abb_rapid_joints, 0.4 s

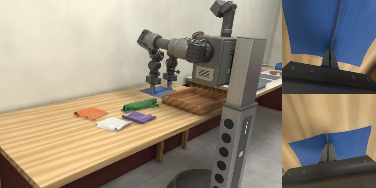R joints 97 10 -124 86 -58 9 71, 554 -127 813, 0 0 -100, -100 -9 0, 2. L joints 97 5 -123 86 -58 9 87, 536 81 813, 0 0 -100, -100 -9 0, 2. Torso joints 702. Base. Camera -769 1437 1346, 70 -66 -28, -67 -74 7
T_ROB_R: MoveAbsJ [96.7,10.4,-123.8,85.8,-57.9,8.7,70.8], vmax, fine, tool0;
T_ROB_R: g_MoveTo 1.9;
T_ROB_L: MoveAbsJ [96.8,4.8,-123.4,86.4,-57.8,8.6,87.1], vmax, fine, tool0;
T_ROB_L: g_MoveTo 1.9;
Set_torso [702.5];
Set_base [0.0,0.0,0.0];

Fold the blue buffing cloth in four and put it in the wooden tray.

T_ROB_R: MoveAbsJ [96.9,10.5,-123.7,86.0,-58.0,8.7,70.9], vmax, fine, tool0;
T_ROB_R: g_MoveTo 0.0;
T_ROB_L: MoveAbsJ [97.0,4.9,-123.2,86.7,-57.9,8.5,87.2], vmax, fine, tool0;
T_ROB_L: g_MoveTo 0.8;
